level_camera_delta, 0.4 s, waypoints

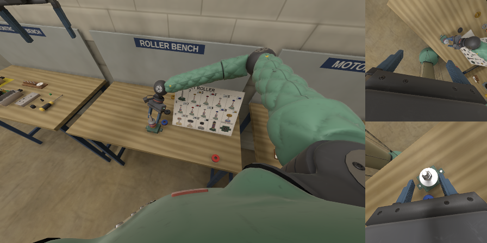R -187 622 487, -32 85 -42, -80 0 60, 62. L -413 145 444, 0 100 0, 95 0 31, 110. Base. Head -18 53. Camera 734, 0 80 60, 100 0 0

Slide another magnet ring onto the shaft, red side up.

R643490478500493500500 L502500500500500500500 B500500500
